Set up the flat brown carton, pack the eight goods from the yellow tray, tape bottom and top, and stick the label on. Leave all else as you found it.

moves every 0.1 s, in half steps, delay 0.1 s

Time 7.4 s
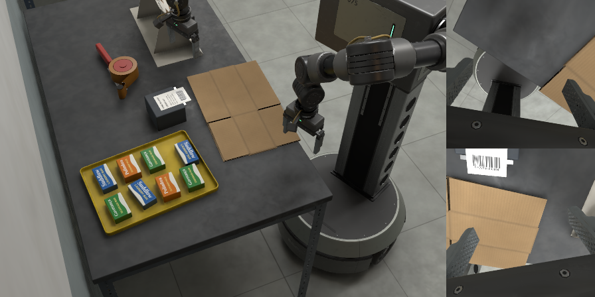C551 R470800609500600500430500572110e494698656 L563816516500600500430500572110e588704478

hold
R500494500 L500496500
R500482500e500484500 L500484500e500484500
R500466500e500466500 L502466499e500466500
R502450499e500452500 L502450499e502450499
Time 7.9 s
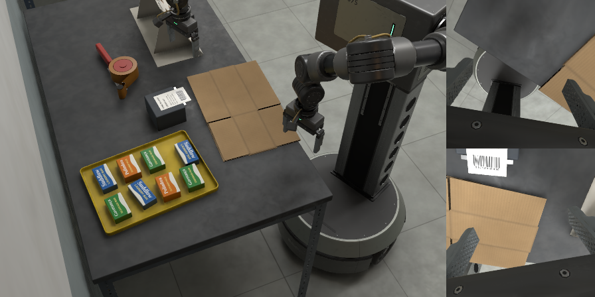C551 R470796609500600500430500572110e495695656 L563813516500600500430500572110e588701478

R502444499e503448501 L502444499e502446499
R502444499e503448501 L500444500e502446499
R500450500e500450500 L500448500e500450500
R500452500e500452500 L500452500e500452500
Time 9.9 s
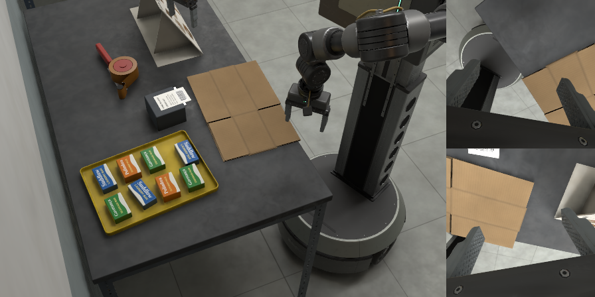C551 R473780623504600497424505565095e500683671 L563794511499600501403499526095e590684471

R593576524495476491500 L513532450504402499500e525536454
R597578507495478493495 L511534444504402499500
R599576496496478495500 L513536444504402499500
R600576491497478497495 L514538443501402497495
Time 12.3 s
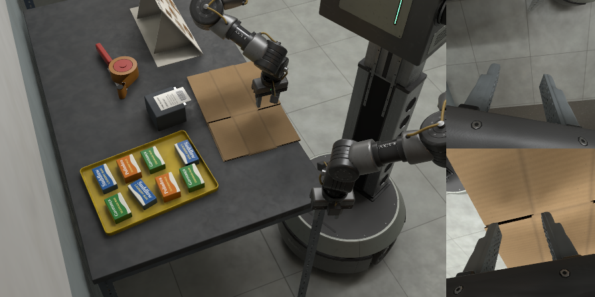C551 R538832572494598519405500468050e493737578 L575831455497599510599502517050e628727439

R480484465503496501500e503454464 L502506493501462497500
Re501480485 L501500497501482497500
R499498498
L501498502500500500500
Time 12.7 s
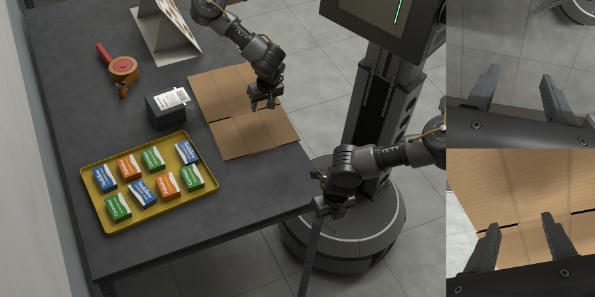C551 R535830567493598520406500467050e493731573 L576831454497599510594500534050e629729439

hold
B500500501
B500500505
B500500513
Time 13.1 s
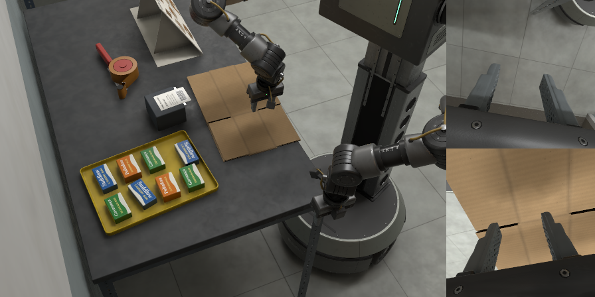C551 R535830567493598520406500466050e493731572 L576831454496599510594500534050e630729439

B500500523
L502500499 B500500532
B500500540
R501498497500498500500 L504500499 B500500548
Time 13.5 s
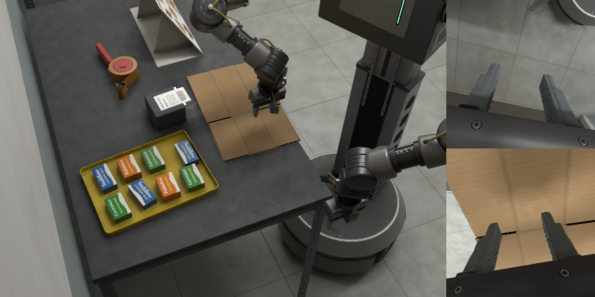C551 R537830559491598519409500459050e495731561 L587831450496599509591500542050e642729439

B500500556
B500500563
R502500499 L502500499 B500500568
B500500572
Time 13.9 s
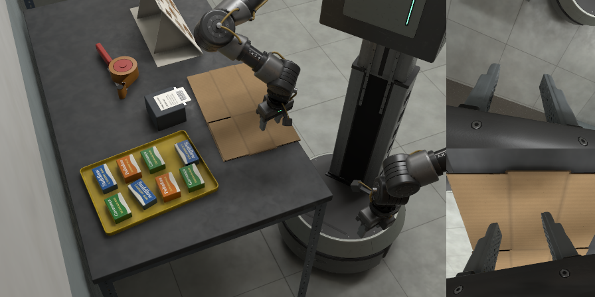C551 R543830542488598517418500443050e501730537 L611831444494599509582500557050e667729443

B500500578
B500500581
B500500584
L501500502 B500500586
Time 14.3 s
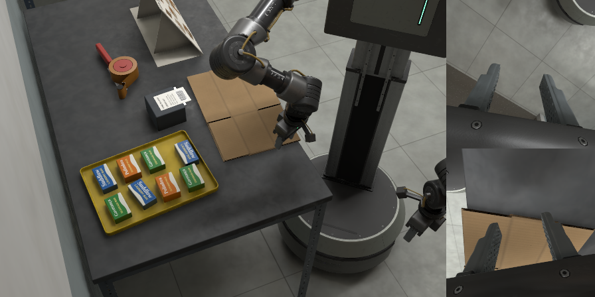C551 R553830525485598514431500428050e510731516 L640831443492599507569500572050e690729451

B500500586
B500500586
B500500586
B500500584
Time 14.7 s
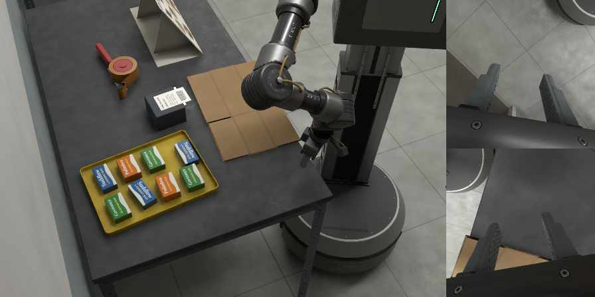C551 R572830506481598510454500411050e537731482 L678831450491599505547500589050e728729475

B500500582
B500500577
B500500572
B500500569
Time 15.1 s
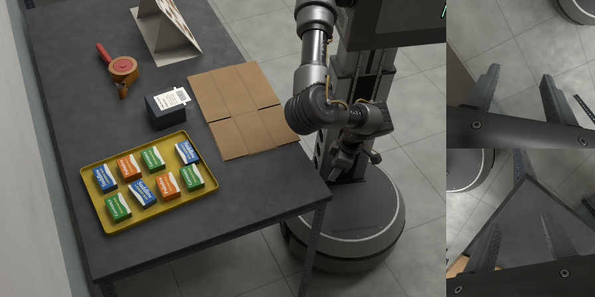C551 R591830494480598505475500403050e562731463 L707831464490599503526500597050e749729499

B500500563
B500500555
B500500547
R498500501 B500500540
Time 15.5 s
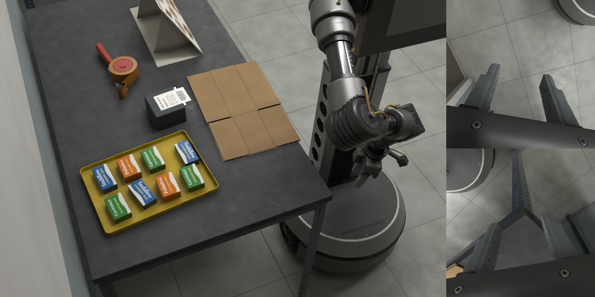C551 R606830489479598502491500400050e583731453 L726831478489599501509500600050e762729520

L497498499 B500500532
B500500524
R498500501 B500500514
L497500497 B499500505
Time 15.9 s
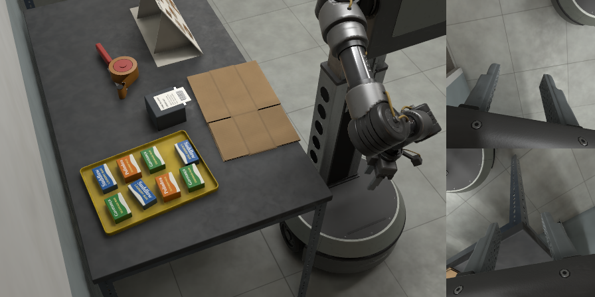C551 R613830487479598500498500400050e592731450 L733831485489599500502500600050e766729530

R496500500 B493500500
B483500499
B472500500
B461500500
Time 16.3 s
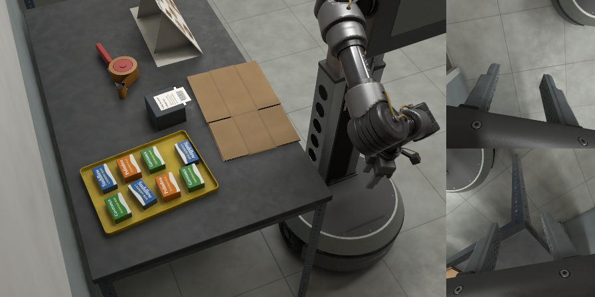C551 R610831492479598501498500400050e590731456 L730832490489599501502499600050e763729535

B451500500
R500498504 B442500500
B437500500
B431500500
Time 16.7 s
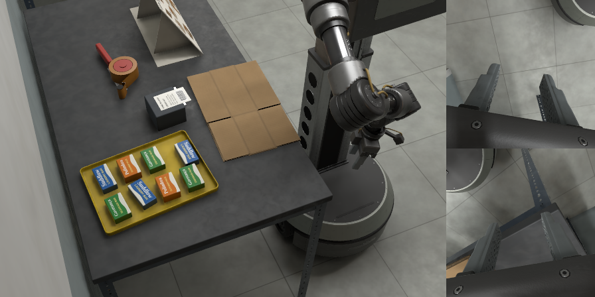C551 R603830510479598500498500400050e583731470 L723831508489599500502500600050e757729549

B429500500
B430500501
B432500501
B436500501
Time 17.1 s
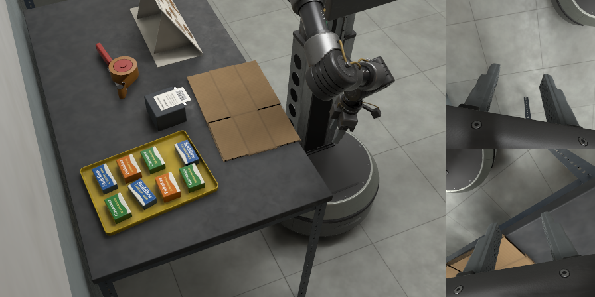C551 R591830537479598500499500400050e572731496 L711831535490599500502500600050e745729576

B443500500
B451500500
L501502497 B460500500
B471500500
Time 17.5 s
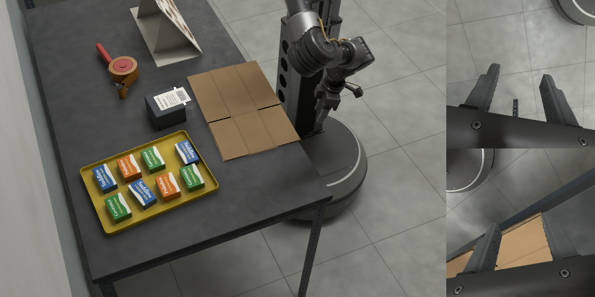C551 R581830560479598500499499400050e561731522 L701831558490599500502500600050e734729602

B482500500
B493500499
B499500495
B501500487
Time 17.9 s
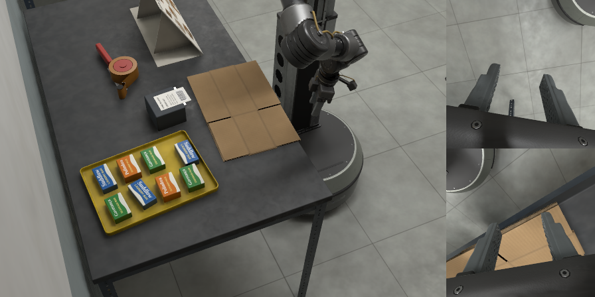C551 R579830564479598500498500400050e559731526 L699831561490599500502500600050e732729606

B500500478
R496500501500502500500 B500500469
B500500461
R496500501 L497498499 B500500453
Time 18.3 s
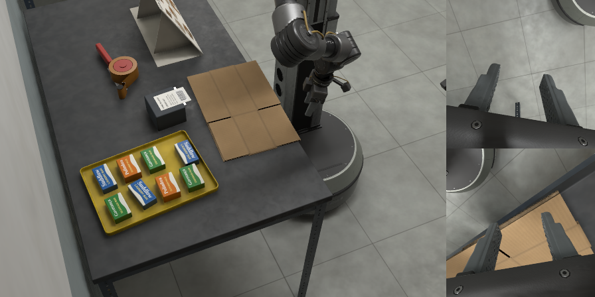C551 R571830566479598502489500401050e548731530 L691831553489599501510500599050e727729595

B500500446
B500500440
L498500501 B500500433
B500500429
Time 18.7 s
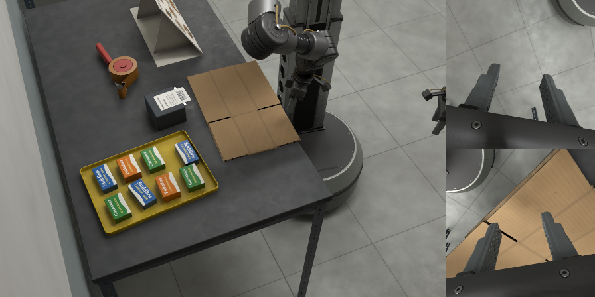C551 R558830570479598505475500403050e532731537 L674831541490599503524500597050e718729579

L496498501500502500500 B500500423
B500500420
B500500416
L500500500 B500500414
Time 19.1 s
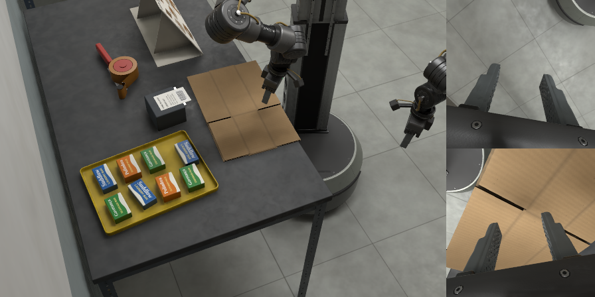C551 R537830583481598510452500413050e501731560 L642831526491599505549500587050e692729550

B500500412
R499498503 B500500412
B500500412
B500500415
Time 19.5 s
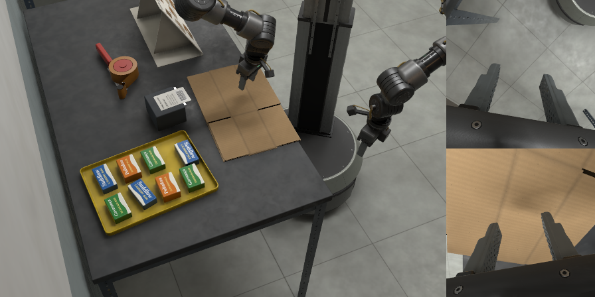C551 R520830601485598514431500427050e479731587 L607831519492599507569500572050e661729530

B500500416
B500500420
B500500423
B500500428
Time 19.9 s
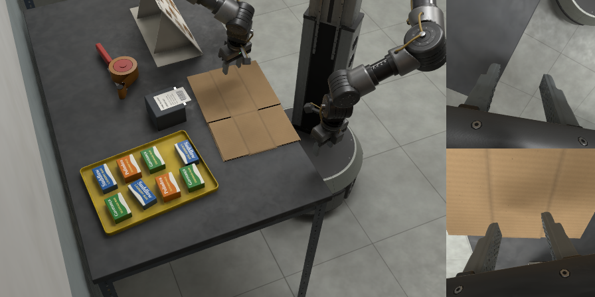C551 R509830619488598517418500443050e468731610 L578831520494599509582500557050e637729521

B500500434
R502500499 B500500440
L502500499 B500500447
B500500454
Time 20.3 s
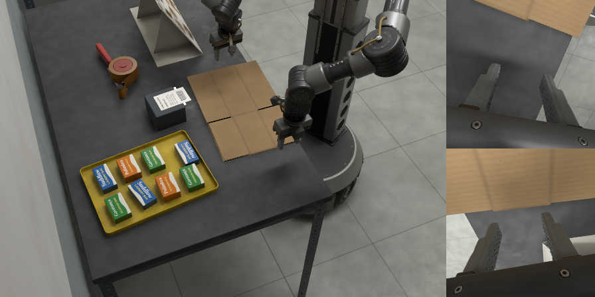C551 R503830638492598519408500461050e461731641 L550831528496599510592500539050e604729516

L504500499 B500500462
B500500470
R501500497 B500500479
B500500487
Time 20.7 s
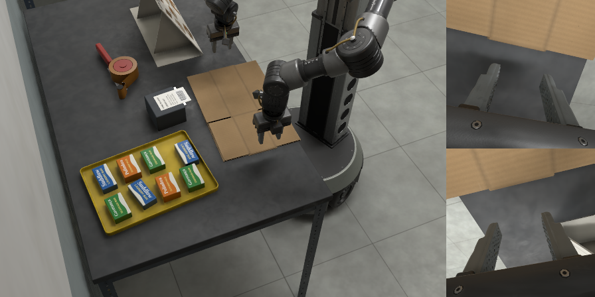C551 R501830647494598520405500470050e459731654 L538831533497599510595500530050e591729516

L504500499500498500500
hold
hold
hold
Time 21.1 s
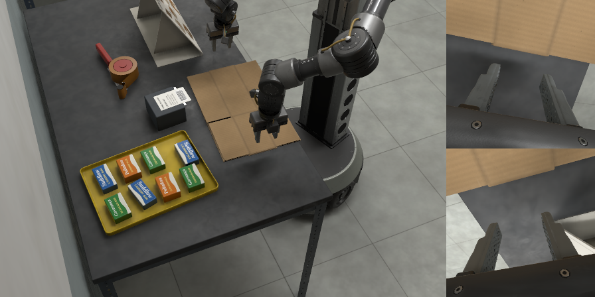C551 R501830647494598520404500471050e460731655 L537831533497599510595500530050e590729516

hold
R497522497500498500500 L500522500
R493548494 L499548498500498500500
R490574491500496500500 L501574497500496500500
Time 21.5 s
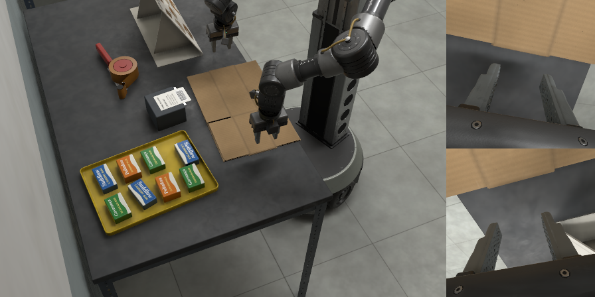C551 R501834647493598520405500470050e460734655 L538835533497599510595500530050e589732517

R489582487 L500580496
R490572491500496500500 L501574497
R497556497 L501556497
R500534500 L500536500
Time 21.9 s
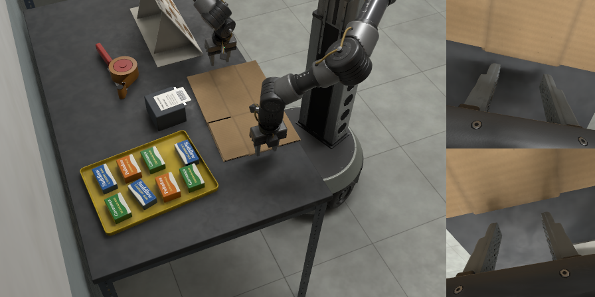C551 R499847645493598521405500468050e463742656 L538848532497599510595500532050e588740520

R501520502 L503524501
R499508498
R500502500 L498504501500498500500
hold
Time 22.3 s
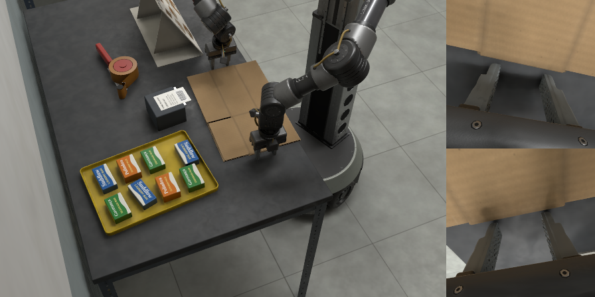C551 R499851645493598520405500468050e464745657 L538852532497599510595500532049e587744522

hold
R500500500
R500502496 L500500504
R505504490 L496500512
R507506484 L495500515
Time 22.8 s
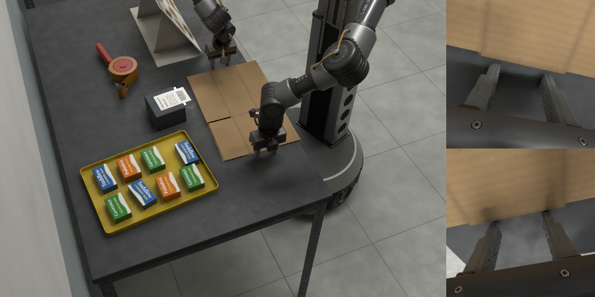C551 R499851644493598520405500468050e464745657 L537852533497599510595500533050e587744523

R506504487 L495500515
R503498490
R503486492497500499500
R503474490
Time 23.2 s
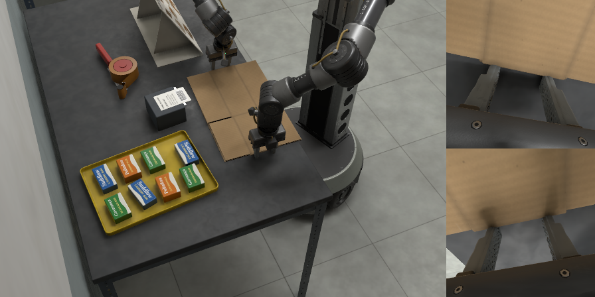C551 R500851643493598521405500467050e465746655 L537852534497600509595500533050e586744523

R503460490
R505450485
R508440482 L498500505
R508436476
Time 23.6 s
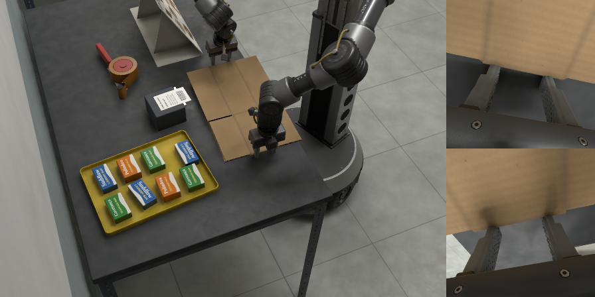C551 R500843642493598521405500468050e463740654 L537852534497600509595500533050e586744523

R510434470 L498500505
R512434465e500444468
R515432460e506428455 L494500513
R515432456e509430456 L492498518
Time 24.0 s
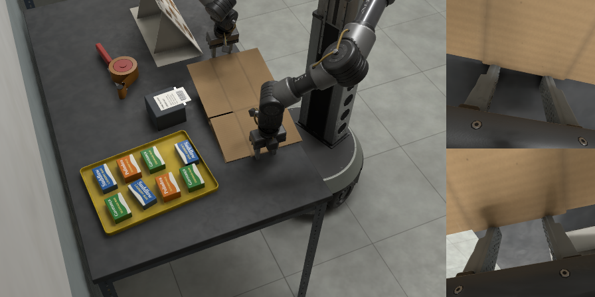C551 R501832639493598521405500467050e462733651 L538852533497600508594500533050e587744523

R516434457e510440464 L492498523510502503500
R513440463e510446470 L492494523515500505500
R513444463e516436464 L489490528523500508500
R515454460e520438462 L486484531528500511500
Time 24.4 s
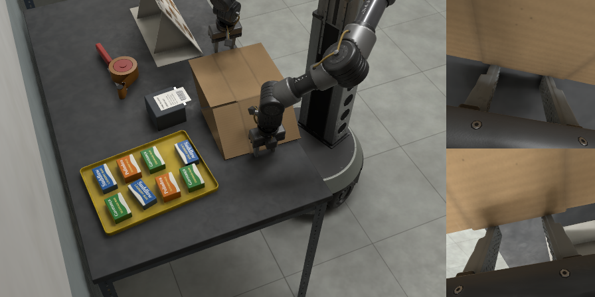C551 R504818631493598520405500468050e465718642 L536852537495599516594500533050e588744522

R516464457 L486480535530502512500
R515476456 L485474538532502511500
R515486456 L484472541532500511500
R516494453 L485470540535500514500
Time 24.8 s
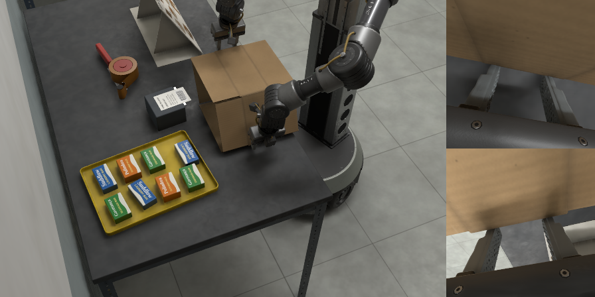C551 R507813623493598520405500468050e469711636 L534848543489593535595500532050e591744521

R518502452 L485472540543500516500
R518506448 L487474533547500516500
R520510441 L490478525550500517500
R520510441 L493482522547500516500
